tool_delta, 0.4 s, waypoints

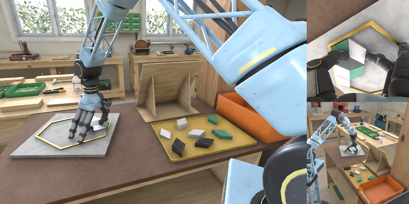R -270 418 676, -1 100 0, -48 -1 -88, 39, tips 0 -33 158, 30 112 167, 0 29 160, -30 111 167. Base. Camera 1329, 0 39 92, 100 -1 0

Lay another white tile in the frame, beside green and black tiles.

R501500490500500500508t500497500i500506495m500504500r500507495 B500500500
